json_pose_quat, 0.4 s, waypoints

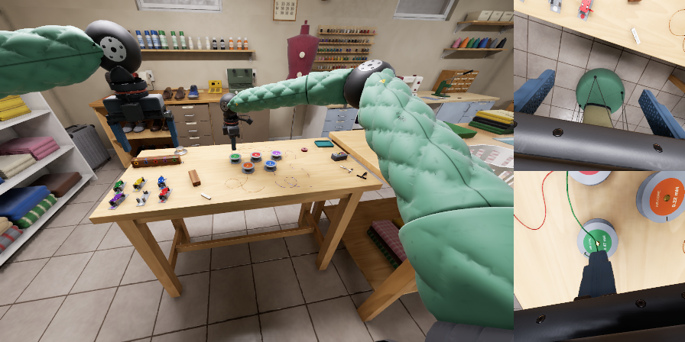R 921 -91 81, 0 0 -100, -100 -7 0, 0. L 623 155 271, 0 0 -100, 0 -100 0, 110. Camera 150 -19 479, 79 -20 -58, -24 -97 0
{"right": {"position": [0.921, -0.091, 0.081], "rotation": [0.000, 0.731, -0.682, 0.000], "gripper": 0.000}, "left": {"position": [0.623, 0.155, 0.271], "rotation": [0.000, 1.000, -0.001, -0.001], "gripper": 0.110}}

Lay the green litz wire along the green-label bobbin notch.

{"right": {"position": [0.910, -0.113, 0.071], "rotation": [0.001, 0.636, -0.772, 0.000]}, "left": {"rotation": [-0.001, 1.000, 0.000, 0.000]}}
